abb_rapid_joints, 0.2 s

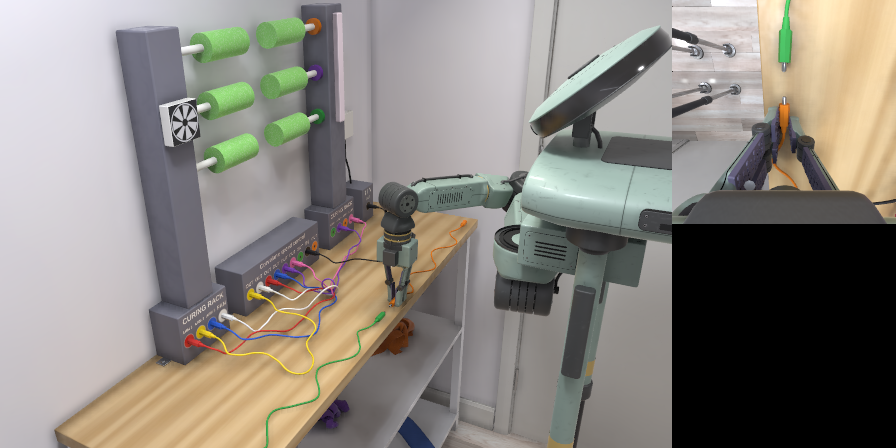R joints 81 98 -71 137 110 -96 -31, 530 -52 18, 0 2 -100, 100 0 0, 11. Torso joints 579. Base. Camera 25 1091 753, 46 -79 -40, -87 -49 -3
MoveAbsJ [80.6,98.1,-70.9,137.0,110.1,-95.7,-30.8], vmax, fine, tool0;
g_MoveTo 11.3;
Set_torso [579.3];
Set_base [0.0,0.0,0.0];

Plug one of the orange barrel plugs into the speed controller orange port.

MoveAbsJ [80.6,98.4,-70.1,136.7,110.9,-96.1,-30.8], vmax, fine, tool0;
g_MoveTo 0.4;
Set_base [0.1,0.0,0.0];
